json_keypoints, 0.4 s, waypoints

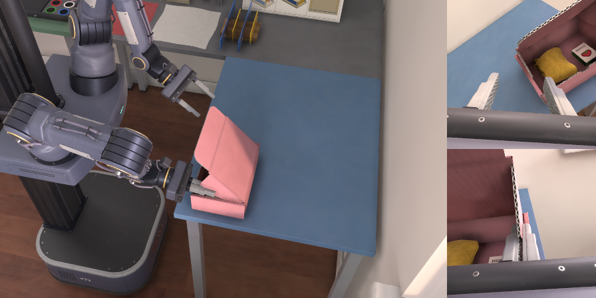R 529 -171 100, 98 -3 -17, -3 -100 -2, 2. L 451 65 201, 82 -20 -54, -46 -78 -42, 62. Base. Camera 724 -920 1257, -13 61 -78, 98 21 0
{"right": {"points": [411.2, -167.4, 120.2, 529.7, -159.8, 99.8, 529.0, -182.2, 99.3]}, "left": {"points": [352.9, 88.8, 265.4, 432.5, 33.5, 183.7, 470.3, 97.2, 218.4]}, "base": [0.0, 0.0, 0.000]}

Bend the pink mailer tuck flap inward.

{"right": {"points": [411.0, -167.1, 119.9, 529.6, -158.9, 99.8, 528.7, -182.7, 99.2]}, "left": {"points": [385.9, 68.3, 346.1, 431.1, 29.7, 234.1, 491.5, 65.7, 275.9]}, "base": [-0.1, 0.0, 0.000]}
